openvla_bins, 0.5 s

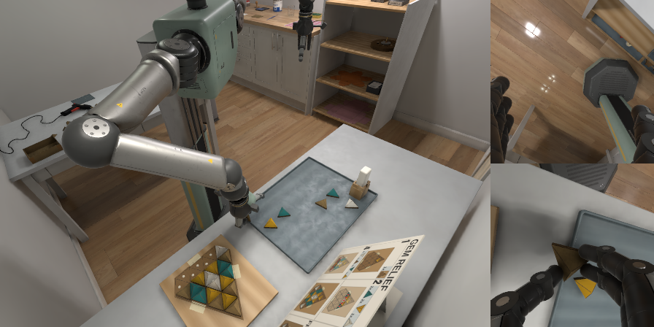R 6 178 875, 16 50 85, 41 -82 40, 17, tips 0 -19 144, 23 16 146, 0 16 147, -23 85 142. L 279 -541 1233, 7 73 68, -26 67 -70, 126, tips 0 76 145, 23 -74 147, 0 -74 147, -23 -74 147. Base. Camera 1653, -7 -73 -68

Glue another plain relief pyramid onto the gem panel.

59 178 80 147 129 120 5 128 128 128 128 128 128 128 128 128 128 130 127 128 128 128 128 128 128 255 128 128 128 128 128 128 128 128 128 128 128 128 128 128 128
